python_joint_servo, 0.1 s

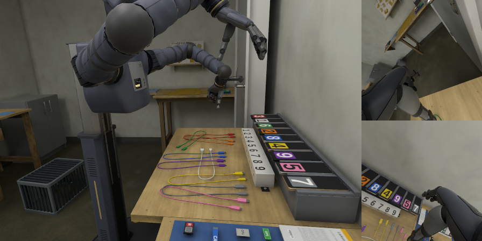R joints 107 42 -72 107 -103 98 -118, 527 -154 420, 0 0 -100, 100 0 0, 96, tips 15 -12 123, 21 106 124, 4 106 125, -13 107 122, -28 104 102. L joints 112 63 -130 111 -95 105 -28, 389 413 144, -18 -7 -98, 34 -94 0, 71, tips 15 12 123, 15 -104 124, 6 -43 74, -10 -40 66, -21 -39 60. Torso joints 705. Base. Camera 535 -877 432, -26 93 -28, 97 25 -5
right.servo_j([1.866, 0.729, -1.260, 1.863, -1.800, 1.712, -2.064])
right.gripper.move(0.096)
right.move_thumb(0.015, -0.012, 0.123)
right.move_index(0.021, 0.106, 0.124)
right.move_middle(0.004, 0.106, 0.125)
right.move_ring(-0.013, 0.107, 0.122)
right.move_little(-0.028, 0.104, 0.102)
left.servo_j([1.957, 1.093, -2.269, 1.945, -1.652, 1.840, -0.495])
left.gripper.move(0.071)
left.move_thumb(0.015, 0.012, 0.123)
left.move_index(0.015, -0.104, 0.124)
left.move_middle(0.006, -0.043, 0.074)
left.move_ring(-0.010, -0.040, 0.066)
left.move_little(-0.021, -0.039, 0.060)
torso.move(0.705)
base.move(0.000, 0.000, 0.000)

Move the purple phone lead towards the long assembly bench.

right.move_middle(0.004, 0.104, 0.125)
left.servo_j([1.957, 1.093, -2.268, 1.945, -1.651, 1.839, -0.494])
left.gripper.move(0.072)
left.move_index(0.016, -0.106, 0.124)
left.move_ring(-0.010, -0.039, 0.067)
left.move_little(-0.021, -0.039, 0.059)
